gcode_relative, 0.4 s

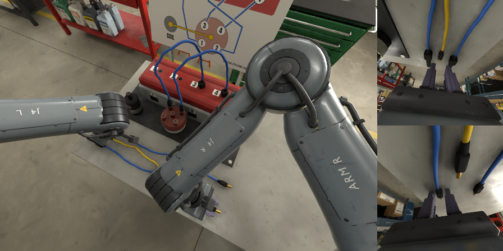R 205 -86 19, -32 -44 -84, 81 -58 0, 26. L 520 253 67, 33 43 -84, -79 61 0, 24. Base. Head -10 64. Camera 221 -11 636, 43 -8 -90, -17 -98 0

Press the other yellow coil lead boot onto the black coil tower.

T1 G91 G1 X9.5 Y6.3 Z28.4 A0.0 B-0.1 C-2.4 S26.2
